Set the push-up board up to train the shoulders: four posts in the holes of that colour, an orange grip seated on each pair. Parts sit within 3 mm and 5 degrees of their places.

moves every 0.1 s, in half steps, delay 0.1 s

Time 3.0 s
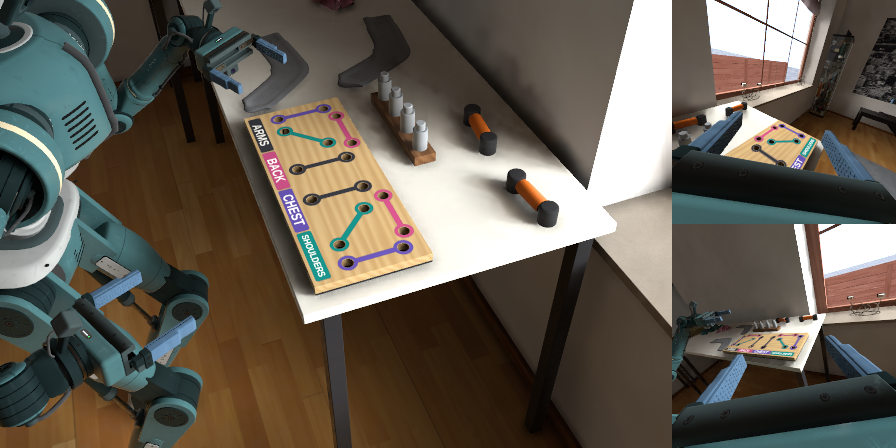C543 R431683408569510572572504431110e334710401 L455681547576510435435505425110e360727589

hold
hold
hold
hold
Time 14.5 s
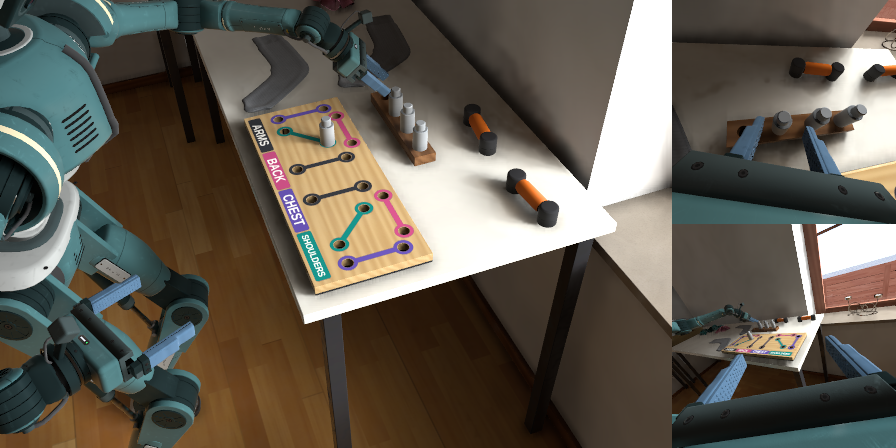C543 R432683406569510572572504430110e334710399 L517721594570571500501500400054e406683617

L534550501
L532550501
L528542501502500498500
L522534502
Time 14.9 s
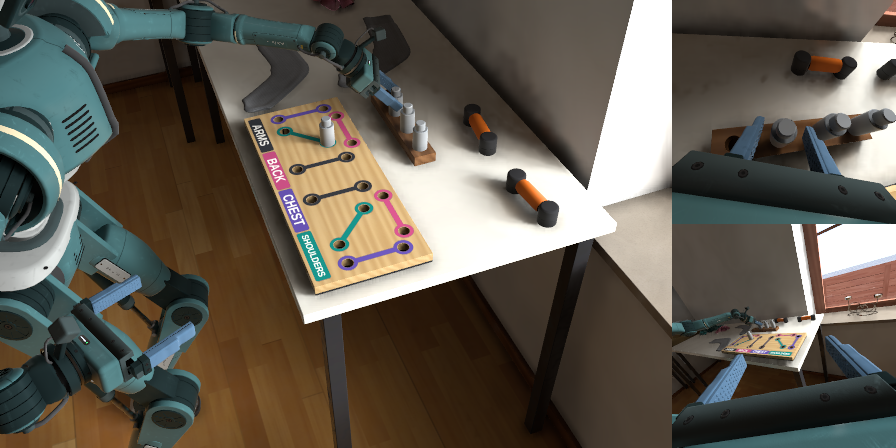C543 R432683406569510572572504430110e334710399 L524731594570571500501500400054e412687611

L516526500
L508514499
hold
hold
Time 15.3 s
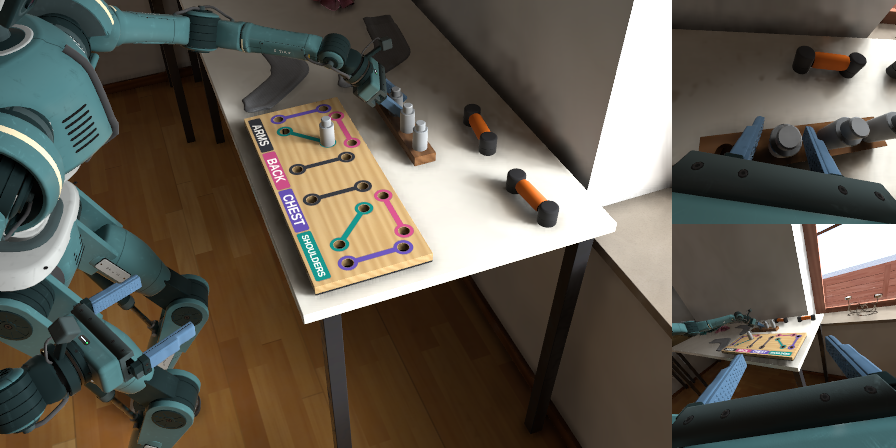C543 R432683406569510572572504430110e334710399 L527736594571571501501500400054e414689607

L500500500500500500460
L500500500500500500460
L500500500500500500460
L500500500500500500460
hold
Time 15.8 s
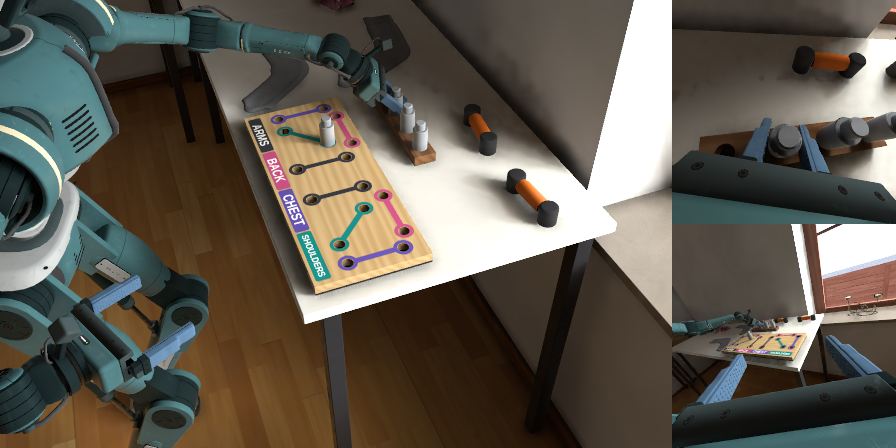C543 R432683406569510572572504430110e334710399 L527736594571571501501500400032e414689607

hold
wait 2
L500478500e501486508
L494458499e498478516
L469450493500504500500
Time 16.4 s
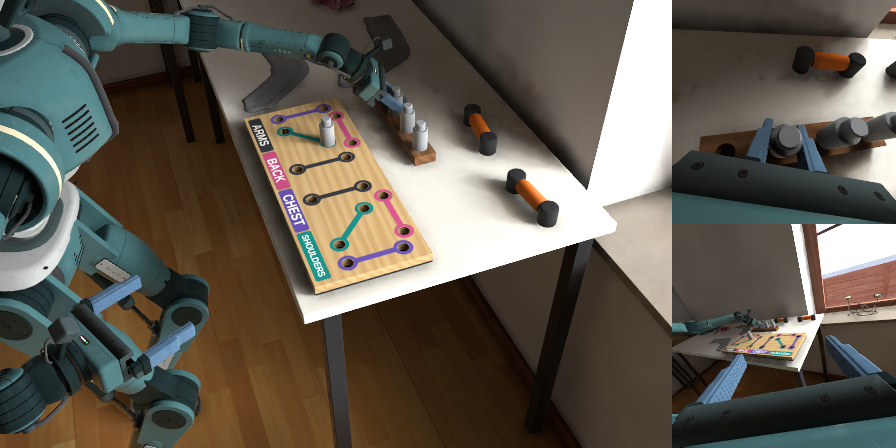C543 R432683406569510572572504430110e334710399 L527734594571571501501500400031e414688608

L438458486498508500500
L416472480498512500500
L405488475500516502500
L401498475500516502500
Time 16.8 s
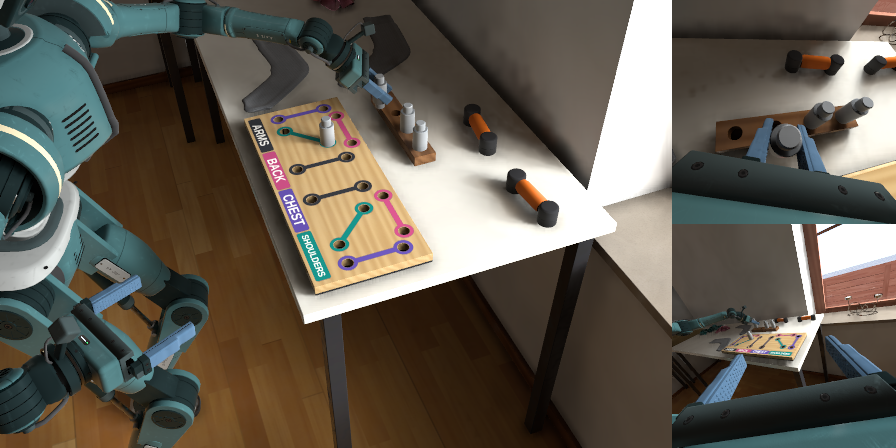C543 R432683406569510572572504430110e334709399 L515725591571571497496500400031e405684617

L399502475498516500500
L397502474498516500500
L397500474498516502500
L399500475498514502500
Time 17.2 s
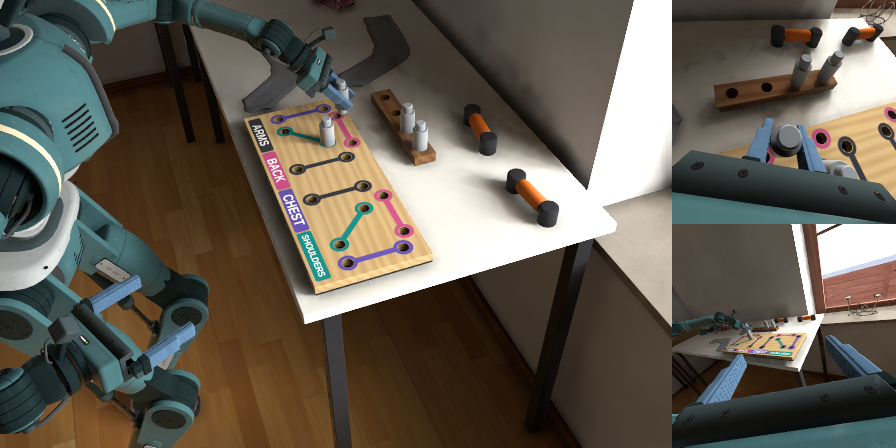C543 R432683406569510572572504430110e334709399 L493725586570571489484501401031e389679627

L401500475500514500500
L405504477500516500500
L416510478498514500500
L440516484498510500500
